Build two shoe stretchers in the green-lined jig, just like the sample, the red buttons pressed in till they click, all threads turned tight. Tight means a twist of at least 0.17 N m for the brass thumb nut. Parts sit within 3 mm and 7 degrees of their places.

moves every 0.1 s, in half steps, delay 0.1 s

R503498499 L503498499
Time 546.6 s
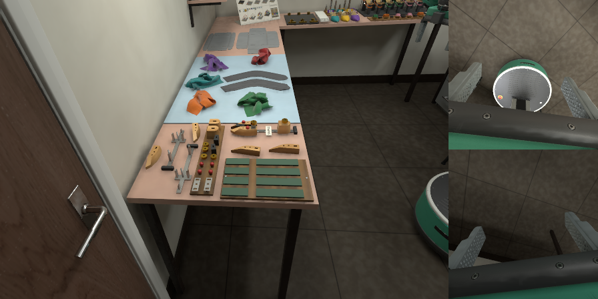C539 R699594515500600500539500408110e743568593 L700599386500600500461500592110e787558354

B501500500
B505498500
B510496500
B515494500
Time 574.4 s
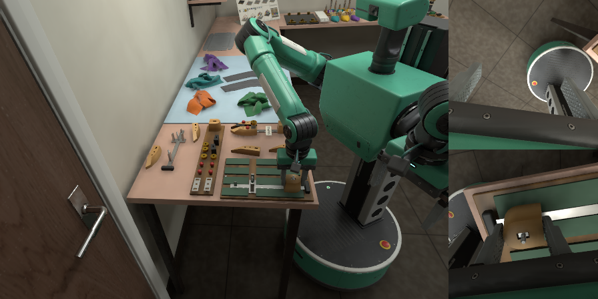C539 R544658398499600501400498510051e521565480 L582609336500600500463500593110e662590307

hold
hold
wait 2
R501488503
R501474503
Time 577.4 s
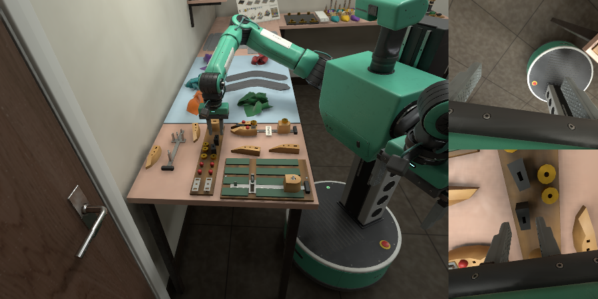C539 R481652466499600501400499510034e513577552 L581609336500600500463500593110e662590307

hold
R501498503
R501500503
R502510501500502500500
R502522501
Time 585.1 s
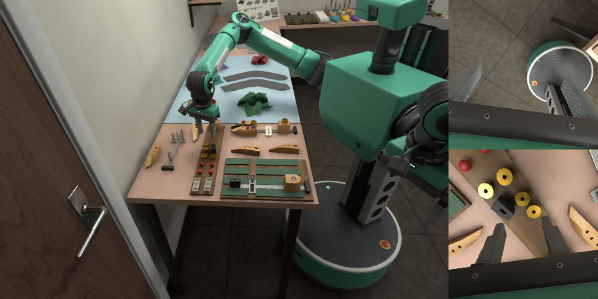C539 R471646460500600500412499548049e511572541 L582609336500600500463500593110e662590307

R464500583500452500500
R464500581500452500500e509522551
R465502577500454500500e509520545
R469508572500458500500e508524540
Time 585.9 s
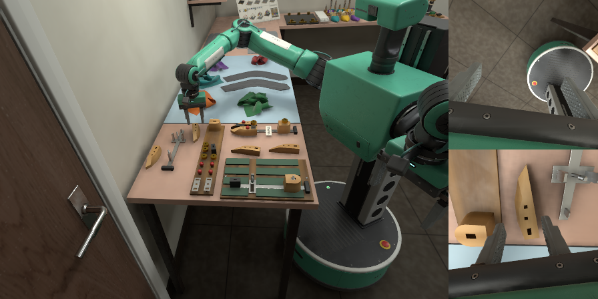C539 R458652490500600500401500489049e515583563 L582609336500600500463500593110e662590307

R501514504
hold
hold
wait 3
R503498499
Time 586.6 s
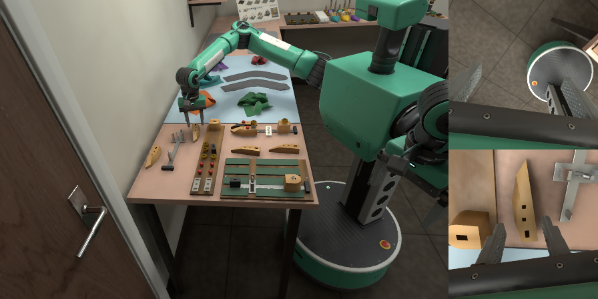C539 R457655490500600501401500487049e515585564 L582609336500600500463500593110e662590307

hold
hold
hold
R501508503
R501520503499500502500
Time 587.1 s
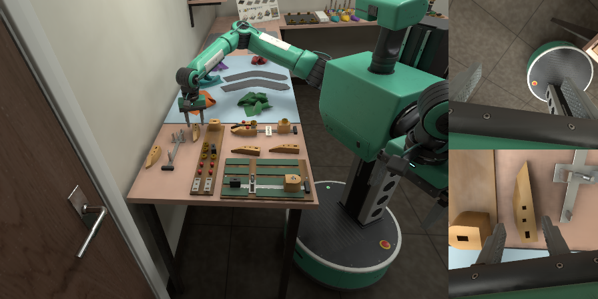C539 R457655490500600501401500487049e514585563 L582609336500600500463500593110e662590307

R501530503
R500532500
R502526501e490526499
R502518501e491526501
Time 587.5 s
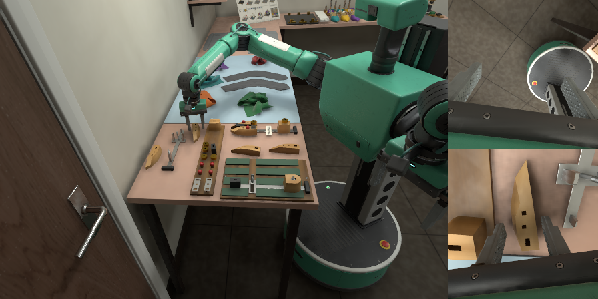C539 R457661490499600500401499487049e514588564 L582609336500600500463500593110e662590307

R501508503e494514498
Re497504497
R502498501500500500460
R502498501500500500460
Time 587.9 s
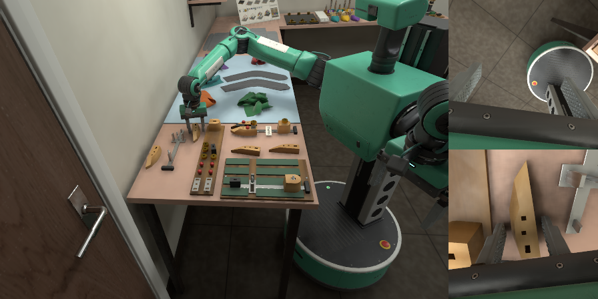C539 R457663490499600500401499487049e513591564 L581609336500600500463500593110e662590307

R501498503500500500463
hold
hold
hold
R502488501
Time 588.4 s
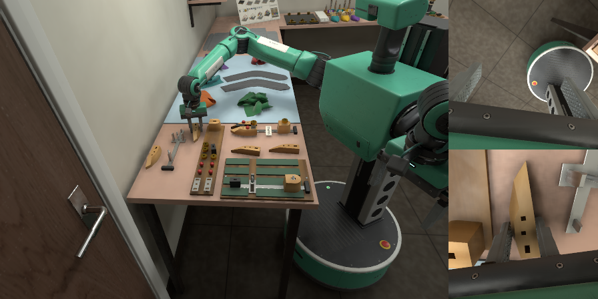C539 R457663490499600501401499487032e513591564 L582609336500600500463500593110e662590307

R502476501
R502454501
R503436499
R509426484500508500500
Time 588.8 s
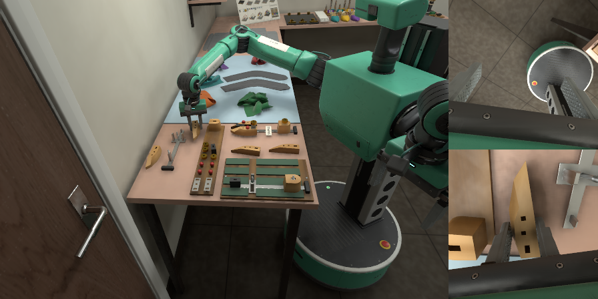C539 R457658490499600500401499487032e514589565 L581609336500600500463500593110e662590307

R519430466502518501500
R529450448502528501500e495466463
R534476437500534500500e490470457
R536492432498536499500e488478457
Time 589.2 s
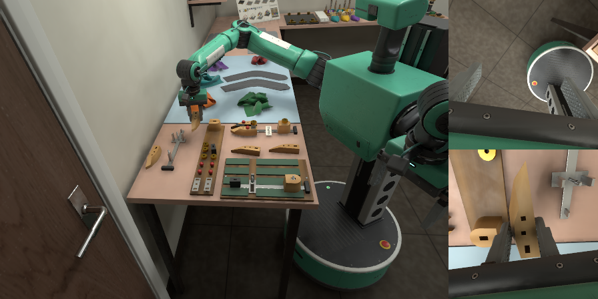C539 R461645483499600501400499500032e514583561 L582609336500600500463500593110e662590307

R539496430498536499500e488480452
R538498432500536500500
R537498434500536500500
R538498432498538499500
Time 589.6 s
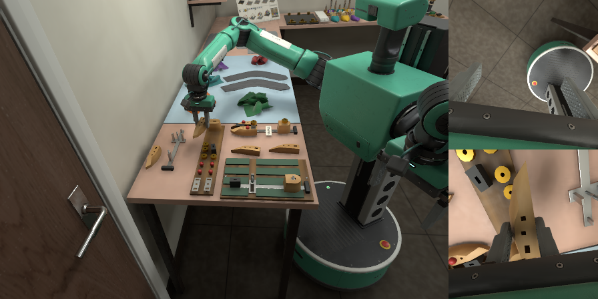C539 R469644468499600501404499527032e512578551 L581609336500600500463500593110e662590307

R538500432498538499500
R538498432500536500500e493478441
R538498432499536502500e496476438
R535498434499536502500e498480439
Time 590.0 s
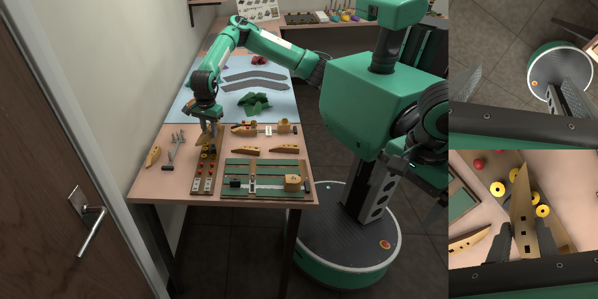C539 R477644453499600501415499553032e510574539 L581609336500600500463500593110e662590307

R535500434498538499500e499486437
R537498434498538499500
R537498434500536500500
R538496432500536500500
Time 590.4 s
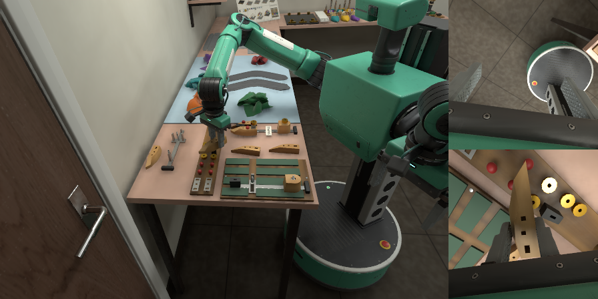C539 R484644438499600501433499574032e510569526 L582609336500600500463500593110e662590307

R537498434498536499500
R537498434498536499500
R535498434500536500500
R535498434500536500500e516486428
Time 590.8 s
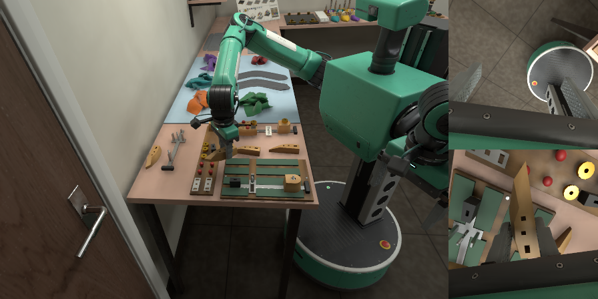C539 R492644422499600501456499590032e511567512 L582609336500600500463500593110e662590307

R535498435500536500500
R536498438499536502500
R533500441497534501500
R530504444498530499500
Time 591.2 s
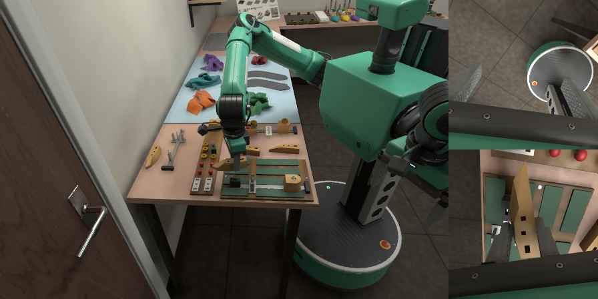C539 R500644407499600501482499598032e515564496 L582609336500600500463500593110e662590307

R527510454500526500500
R520516469500518500500
R512516483498510499500
R504510493498506499500
